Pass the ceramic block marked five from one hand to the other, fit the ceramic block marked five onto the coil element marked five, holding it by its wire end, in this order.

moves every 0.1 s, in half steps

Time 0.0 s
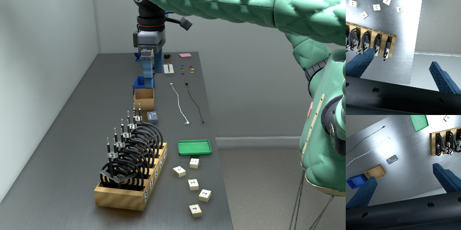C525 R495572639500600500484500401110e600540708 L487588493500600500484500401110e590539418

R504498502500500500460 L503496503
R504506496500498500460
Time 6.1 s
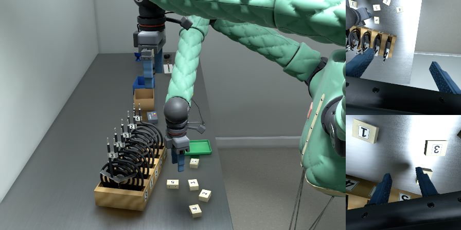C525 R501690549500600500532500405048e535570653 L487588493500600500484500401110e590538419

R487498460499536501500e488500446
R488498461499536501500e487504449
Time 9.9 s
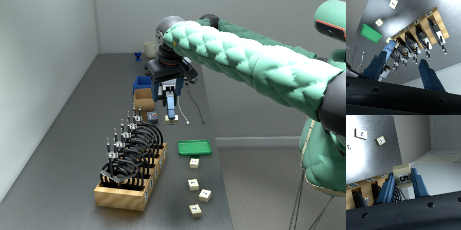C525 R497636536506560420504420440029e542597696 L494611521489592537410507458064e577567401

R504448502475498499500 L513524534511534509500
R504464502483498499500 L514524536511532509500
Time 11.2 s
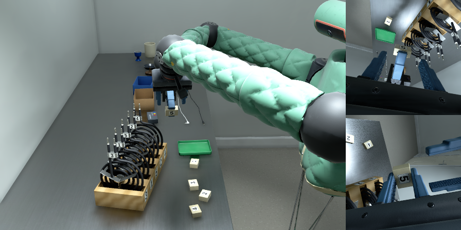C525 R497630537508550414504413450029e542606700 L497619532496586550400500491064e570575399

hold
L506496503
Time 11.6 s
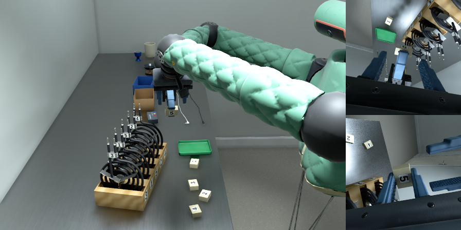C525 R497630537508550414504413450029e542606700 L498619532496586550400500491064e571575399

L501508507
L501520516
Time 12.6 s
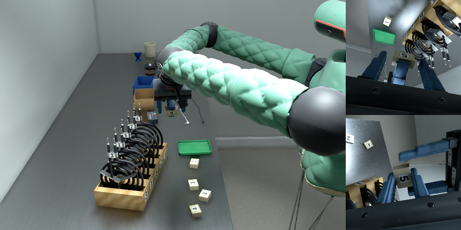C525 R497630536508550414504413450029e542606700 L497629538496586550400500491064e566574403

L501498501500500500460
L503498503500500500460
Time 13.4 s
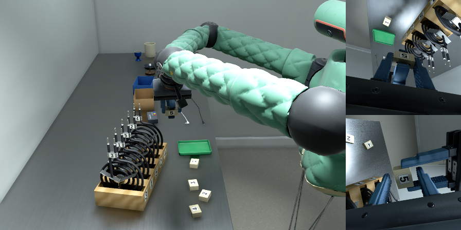C525 R497630537508550414504413450052e542606700 L497629538496587550400500491039e566574403

hold
R501496504
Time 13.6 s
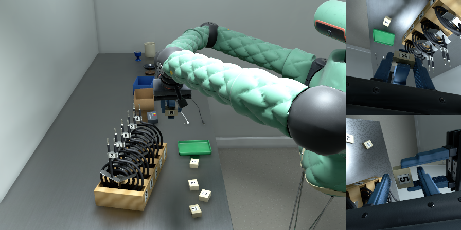C525 R497630536508550414504413450052e542606700 L497629538496587550400500491039e566574403

R501490513
R502484523
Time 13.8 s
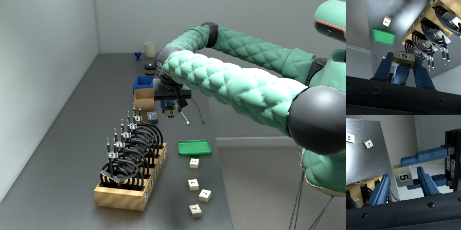C525 R497629538508550414504413450052e543606701 L497629538496587550400500491039e566574403

R500472544e516504523
R498460565 L501498501
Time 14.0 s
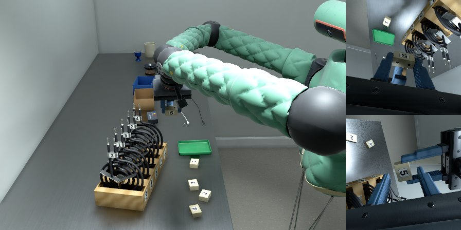C525 R496626544507550414504413450052e545606704 L497629538496587550400500491039e566574403

R496450581 L494498505497502500500
R496448586e535510546 L480498511492504500500
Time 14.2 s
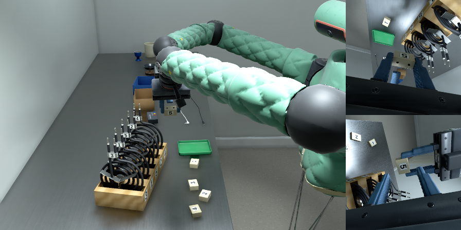C525 R496621553507550414504413450052e550606710 L496629538496587548400500492039e565573404

R495452582e533508541 L460502519483508499500
R498458571e527508532 L441504522476512501500
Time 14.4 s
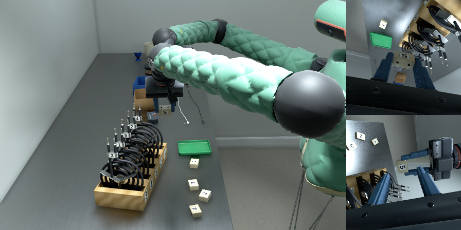C525 R495616561507550414504413450052e554606715 L490630540498591542400500496039e561569409

R499472548e516504517 L428506526472516502500
R499478531e507504507 L419504527467518503500
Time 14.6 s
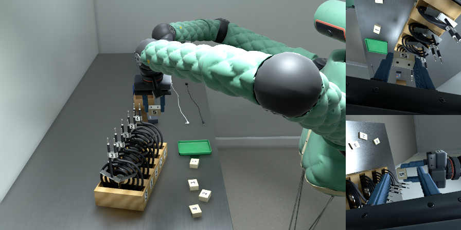C525 R495613566508550414504413450052e557606718 L481631543501595531400500503039e554564419

Re497508500 L419504527467518503500
L420504529467518503500e421478615
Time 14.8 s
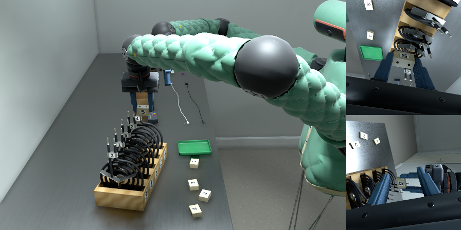C525 R494612567508550414504413450052e558606719 L472632546502598519400500510039e547559430

L424506527470518503500e419508601
L436510522473516503500e427520585
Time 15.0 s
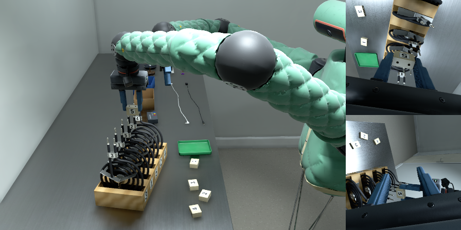C525 R494613567508550414504413450052e558606719 L463633549502600508401501517039e539559441

R503496500 L454510516480510502500
L474508508489506502500
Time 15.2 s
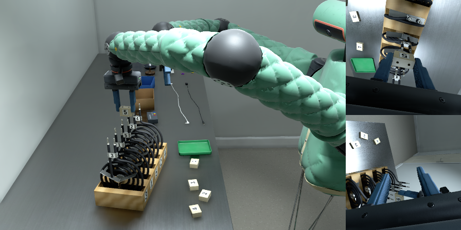C525 R494613567508550414504413450052e558606719 L458635551502600501402502520039e534559448

L490502501
hold
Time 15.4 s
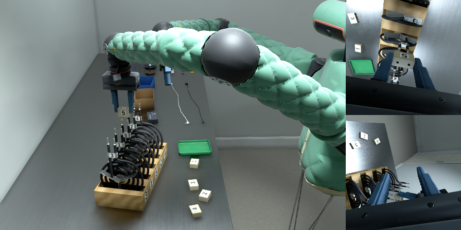C525 R495612567508550414504413450052e558606719 L458635551502600500402501521039e533559450

hold
hold
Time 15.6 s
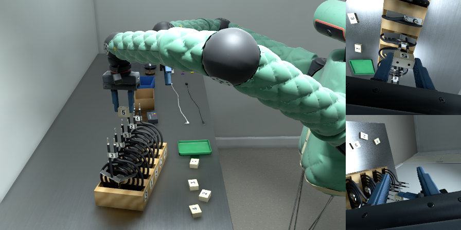C525 R495612567507550414504413450052e558606719 L458635551501600501402501521039e533559450

L501498501
L501498501
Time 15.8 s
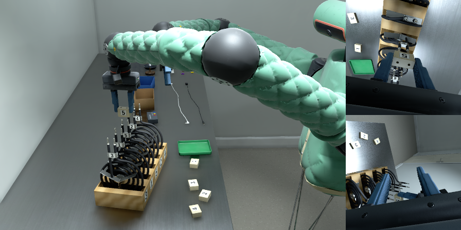C525 R494613567508550414504413450052e558606719 L458635551502600501402501521039e533559450

hold
L501496499
hold
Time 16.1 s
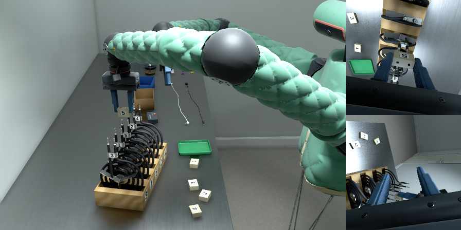C525 R494612567508550414504413450052e558606719 L457635551501600501402501521039e533559450

R501498499
L503498500
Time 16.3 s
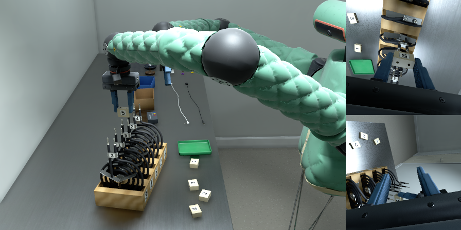C525 R494612567508550414504413450052e558606719 L457635551501600501402501521039e533559450

hold
L503500500
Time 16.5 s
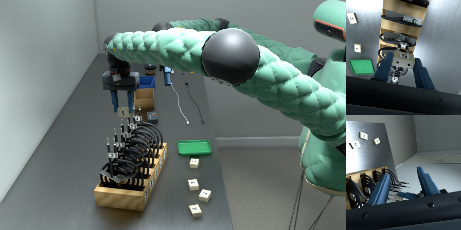C525 R494613567508550414504413450052e558606719 L457635551501600501402501521039e533559450

L503506500
L503510500
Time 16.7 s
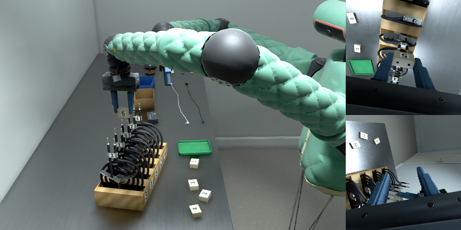C525 R494613567508550414504413450052e558606719 L457636551501600501402501521039e533560450

L503510500
L504510499
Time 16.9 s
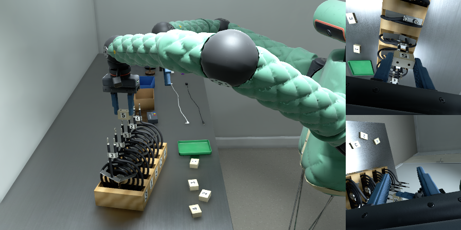C525 R494613567508550414504413450052e558606719 L457638551501600501402501521039e532560450

L504510499
L503510500
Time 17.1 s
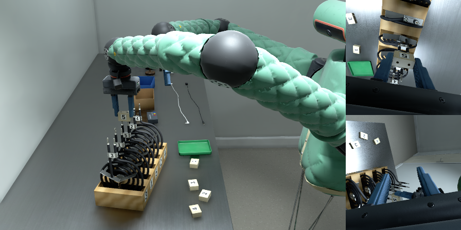C525 R494613567508550414504413450052e558606719 L458639550501600501402501521039e532560449

L501514501
L503518500
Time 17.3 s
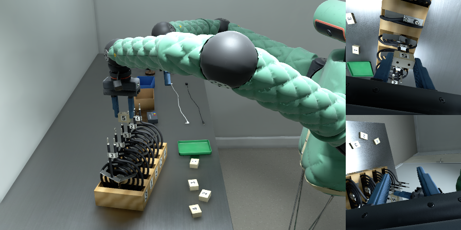C525 R494612567508550414504413450052e558606719 L458640550501600501402501521039e532561450

R503498500 L503520500
L503520500
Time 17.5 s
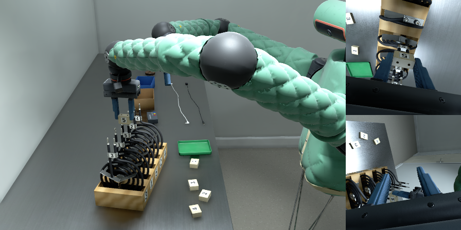C525 R495613567508550414504413450052e558606719 L458642550501600501402501520039e531561449

L503524500
L503522500
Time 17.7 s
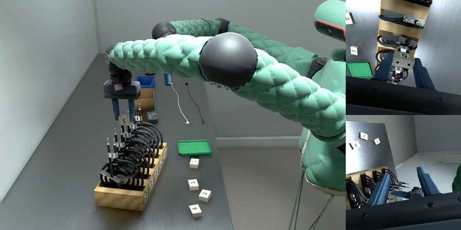C525 R495612567508550414504413450052e558606719 L458643550501600501402501520040e531562450

L503516500
L503514500
L503506500
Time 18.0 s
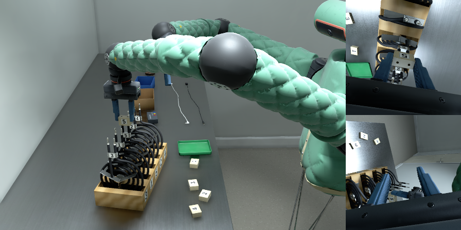C525 R495613567508550414504413450052e558606719 L458643550501600501402501520039e531562450

L503500500
L503492500
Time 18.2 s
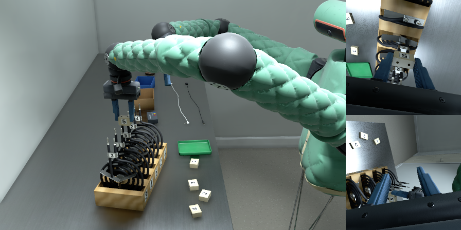C525 R494613567508550414504413450052e558606719 L458643550501600500402501521039e531562450

L503490500
hold
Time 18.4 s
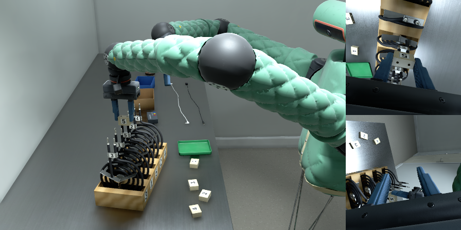C525 R494613567508550414504413450052e558606719 L457643550502600501402501521039e531562450

hold
hold
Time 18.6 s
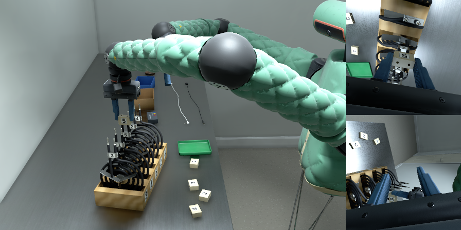C525 R495612567508550414504413450052e558606719 L458642550501600501402501521039e531561449

L503494500
hold
hold
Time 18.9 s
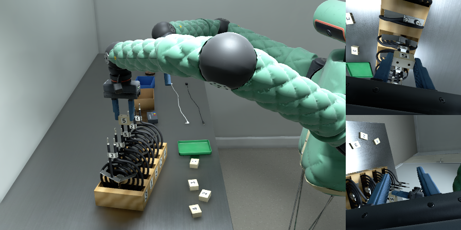C525 R495613567508550414504413450052e558606719 L458642550501600501402501521039e531561449

L503492500
hold
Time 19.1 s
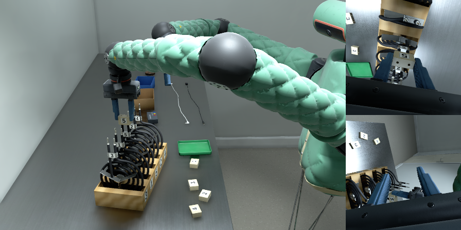C525 R494613567508550414504413450052e558606719 L458642550501600501402501521039e531561449

hold
hold
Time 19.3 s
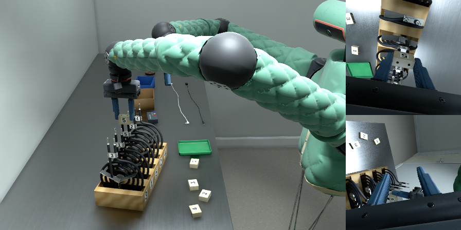C525 R495613567508550414504413450052e558606719 L458642550501600501402501521039e532561449

hold
L501500499
L503504500500500500536
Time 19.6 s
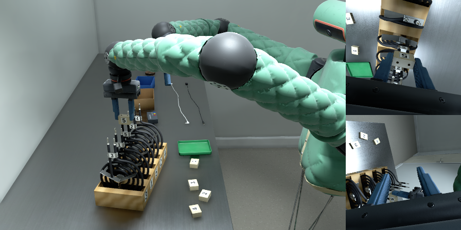C525 R495613567508550414504413450052e558606719 L458642550501600501402501521039e531561449

hold
L503496500
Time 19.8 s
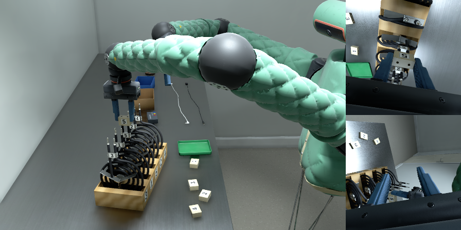C525 R494613567508550414504413450052e558606719 L458643550501600501402501521045e531561449

hold
hold
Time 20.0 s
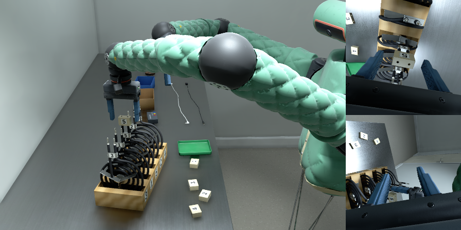C525 R495613567508550414504413450052e558606719 L458642550501600501402501521075e531561449

hold
L503496500
L503486500
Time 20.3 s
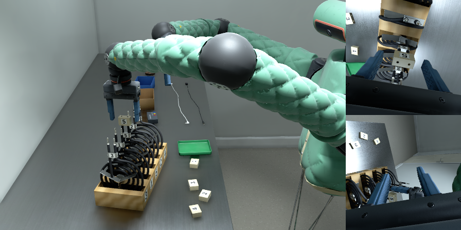C525 R494613567508550414504413450052e558606719 L458643550501600501402501521075e531561449

L503470500
L501446499
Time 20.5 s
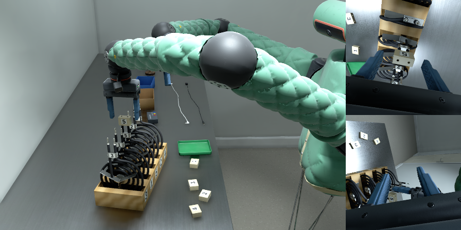C525 R494613567508550414504413450052e558606719 L458640550501600501402501521075e532560449

L501426499
L503416500
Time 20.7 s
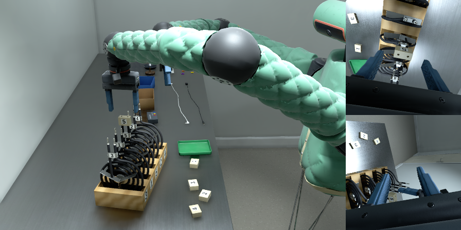C525 R494613567508550414504413450052e558606719 L458632550501600501402501521075e534558449

L501422501
L500440500e490504512
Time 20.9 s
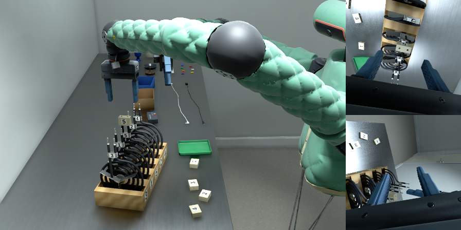C525 R495612567508550414504413450052e558606719 L458623550501600501402501521075e536555450

L500464500e481520507
L501484499
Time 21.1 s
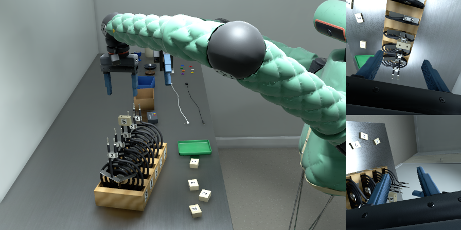C525 R495613567508550414504413450052e558606719 L457619550501600501402501521075e535556450

hold
hold
